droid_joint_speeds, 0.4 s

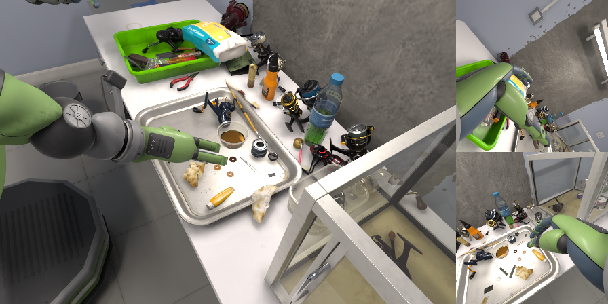R joints 48 1 23 127 84 7 -58, 567 -394 193, 39 51 -77, 75 -66 -6, 22, tips 22 69 140, 23 97 144, 6 115 144. L joints -28 21 -41 139 -40 -68 99, 594 150 262, 45 -89 -2, -89 -45 2, 118, tips 15 27 141, 23 -110 144, 6 -110 144. Torso joints 343. Camera 432 -773 641, 35 55 -76, 88 -48 6

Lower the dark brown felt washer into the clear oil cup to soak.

[-0.50, 0.47, 0.29, -0.14, 0.00, -1.41, 0.13, 0.81, 0.000, 0.000, 0.000, 0.000, 0.000, 0.000, 0.000, 0.000, 0.000, 0.00, 0.00, 0.00, 0.00, 0.00, 0.00, 0.00, 0.00, 0.000, 0.000, 0.000, 0.000, 0.000, 0.000, 0.000, 0.000, 0.000, 0.000]
